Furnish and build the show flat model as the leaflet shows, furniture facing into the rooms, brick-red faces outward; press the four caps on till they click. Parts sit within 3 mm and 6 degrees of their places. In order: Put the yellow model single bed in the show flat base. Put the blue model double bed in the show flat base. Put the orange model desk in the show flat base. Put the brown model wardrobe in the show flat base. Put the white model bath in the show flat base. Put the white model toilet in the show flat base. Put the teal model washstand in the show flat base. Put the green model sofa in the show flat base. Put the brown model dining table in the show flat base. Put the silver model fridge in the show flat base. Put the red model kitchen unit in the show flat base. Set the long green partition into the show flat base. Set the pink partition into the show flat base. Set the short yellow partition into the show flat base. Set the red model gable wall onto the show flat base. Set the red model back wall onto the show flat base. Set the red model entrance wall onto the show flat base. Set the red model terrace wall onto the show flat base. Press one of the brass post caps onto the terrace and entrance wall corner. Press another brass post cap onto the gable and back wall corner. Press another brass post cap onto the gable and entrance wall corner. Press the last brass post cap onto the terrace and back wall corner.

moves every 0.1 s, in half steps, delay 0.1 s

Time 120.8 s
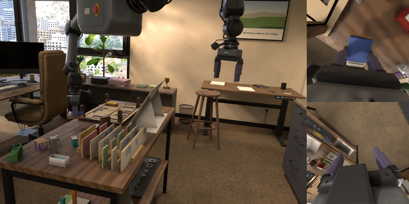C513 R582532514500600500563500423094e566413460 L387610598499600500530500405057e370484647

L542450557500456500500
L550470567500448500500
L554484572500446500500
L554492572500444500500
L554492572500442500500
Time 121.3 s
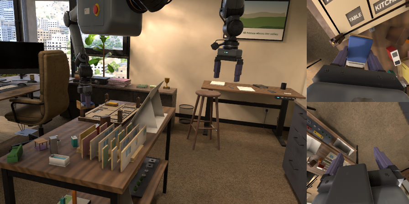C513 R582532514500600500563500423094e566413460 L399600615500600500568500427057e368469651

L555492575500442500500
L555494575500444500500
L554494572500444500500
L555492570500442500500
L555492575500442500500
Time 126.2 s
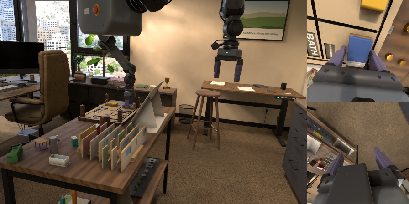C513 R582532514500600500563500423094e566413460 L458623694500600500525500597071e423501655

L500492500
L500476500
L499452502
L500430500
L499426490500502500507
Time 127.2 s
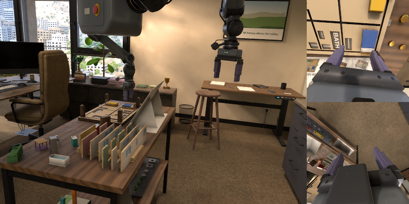C513 R583532514500600500563500423094e566413460 L457603680500600501540499592078e403487661

L490496392499536502500
L492496393500536500500
L490496392500536500500
L491496390498536499500
L491496390498534499500
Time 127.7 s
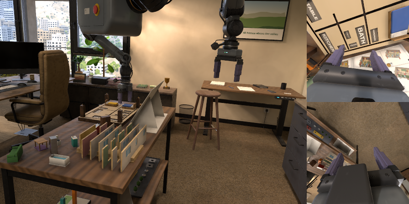C513 R582532514500600500563500423094e566413460 L454601650500600500568500573078e396486660

L490496392499534502500
L493494391499536502500
L492494393500536500500e516522493
L489496394500536500500e520526491
L490496392500536500500e525534487
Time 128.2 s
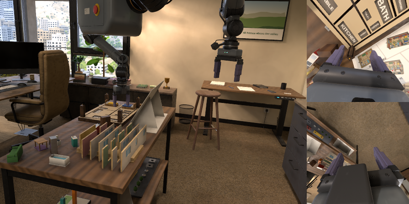C513 R582532514500600500563500423094e566413460 L452600620500600500589500546078e397491658

L491496390500534500500
L490494392500534500500
L491498395500534500500
L491506398499534502500
L495524414500528500500
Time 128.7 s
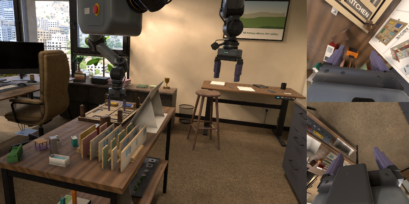C513 R582532514500600500563500423094e567413461 L449599591500600500599500514078e405503652

L495546440500520500500
L495552466500512500500
L499542487
L501526498
hold
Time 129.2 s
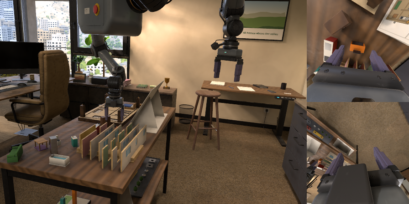C513 R582532514500600500563500423094e567413460 L448610579500600500600500501078e412512645

L500502500
hold
hold
hold
L500510493500502500500
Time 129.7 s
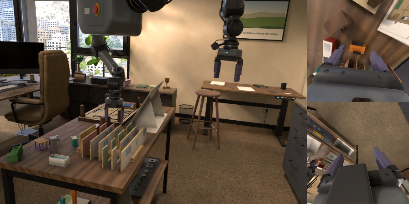C513 R582532514500600500563500423094e566413460 L448611579500600500600500501078e412512645

L500520488e516508493
L499532487
L500542493500502500500
L499546494
L499546497
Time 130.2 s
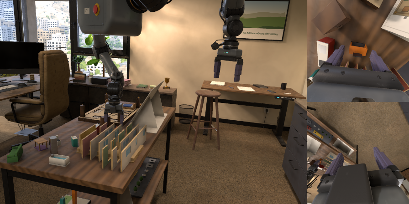C513 R582532514500600500563500423094e566413460 L448619577500600500600500499078e415514642

L500538500
L500528500
L500516500
hold
hold
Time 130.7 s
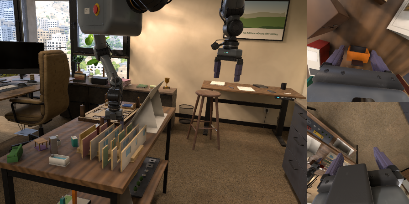C513 R582532514500600500563500423094e566413460 L448627577500600500600500499078e418517640

L500498500500500500460
L500500500500500500460
L502500501500500500460
hold
L500500500500500500460
L500500500500500500460
L498498499500500500490
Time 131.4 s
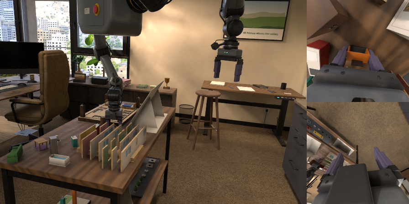C513 R582532514500600500563500423094e566413460 L449627577500600500600500499059e418517640

L498486499500500500490
L500472500500500500490
L501464503
L502464501
L500478500
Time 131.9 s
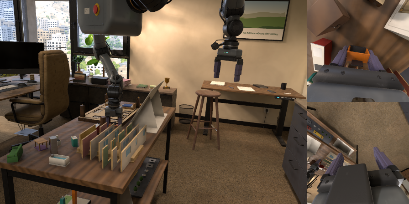C513 R582532514500600500563500423094e566413460 L448621577500600500600500499059e416515641

hold
hold
hold
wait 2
L500484500
L499462502e494490513
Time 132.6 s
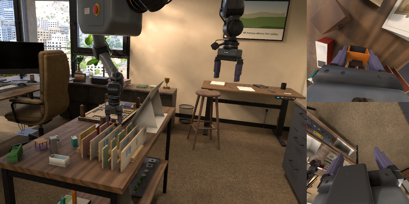C513 R582532514500600500563500423094e566413460 L448618577500600500600500499059e415515642

L495440511e485482519
L492424523499502502500e475474524
L486422545
L478432569502504501500
L469456587502506501500
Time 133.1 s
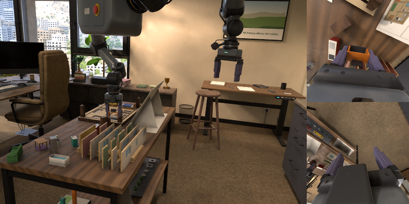C513 R583532514500600500563500423094e566413460 L447602582500600499600500498059e409508648

L467482597500506500500
L466502602500506500500
L466512602500508500500
L465516601498508499500
L464518602500506500500
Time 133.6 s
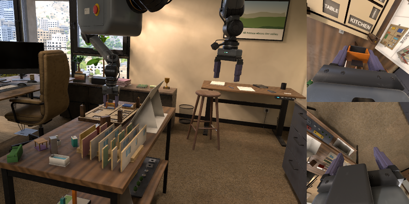C513 R582532514500600500563500423094e566413460 L438597608499600500600501492059e392488657

L465518604501506498500
L466518602501506498500
L465518604500506500500
L466518602500506500500
L466518602500506500500
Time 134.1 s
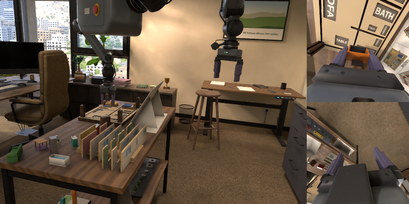C513 R582532514500600500563500423094e566413460 L428602636500600500599500486059e381476658

L465518601500506500500
L466518602500506500500e504492505
L466518602502506501500e510498506
L466518602502506501500e511504505
L465520596500508500500e516510505
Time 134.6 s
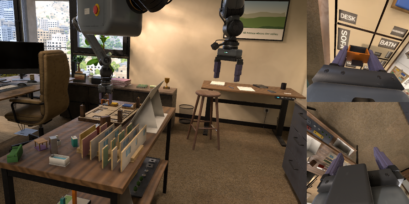C513 R582532514500600500563500423094e566413460 L419608664500600500598500480059e381473658

L472524582
L480530561500504500500
L488534535
L495530516
L498518503
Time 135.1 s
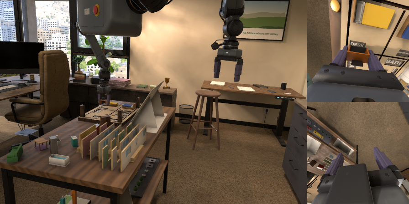C513 R582532514500600500563500423094e566413460 L412615684500600499597500475059e387479659

L500508500
hold
hold
hold
L499506502
L501512503
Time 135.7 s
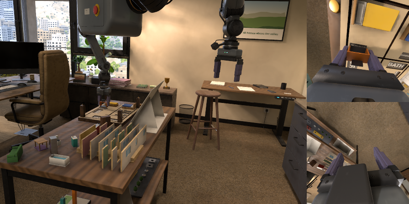C513 R582532514500600500563500423094e566413460 L412618684500600499597500475059e388481659

L502514501
L500514500
L498512499502500501500
L500510500
hold
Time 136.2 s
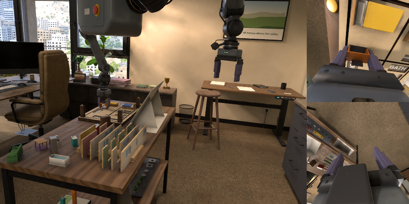C513 R582532514500600500563500423094e566413460 L412621684500600500597500475059e390484659

L500502500
hold
L500502500
hold
hold
L500502500500500500510
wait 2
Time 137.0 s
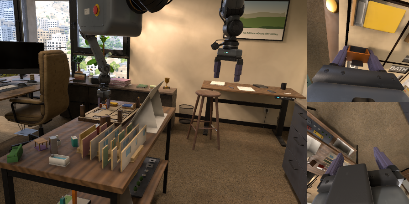C513 R582532514500600500563500423094e566413460 L412622684500600500597500475059e391484659

hold
hold
hold
L500490500
L500474500
